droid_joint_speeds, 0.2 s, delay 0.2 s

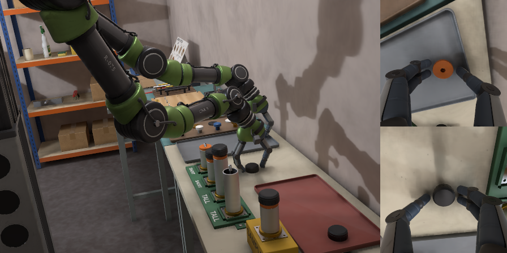R joints -30 20 68 -26 -59 -136, 588 21 860, -3 0 -100, -99 13 3, 51, tips 0 -35 145, 12 34 147, -12 34 147. L joints 7 39 39 31 -51 125, 723 254 864, -2 2 -100, 83 -56 -2, 48, tips 0 33 146, 12 -32 146, -12 -32 146. Torso joints 729. Base. Camera 68 -1099 1439, 27 91 -33, 94 -31 -10

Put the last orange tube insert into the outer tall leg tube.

[0.00, 0.00, 0.00, 0.00, 0.00, 0.00, 0.74, 0.000, 0.034, -0.002, 0.000, -0.028, 0.000, 0.000, -0.028, 0.000, 0.00, 0.00, 0.00, 0.00, 0.00, 0.00, 0.62, 0.000, 0.000, 0.000, 0.000, 0.000, 0.000, 0.000, 0.000, 0.000, 0.000, 0.000, 0.000, 0.00]
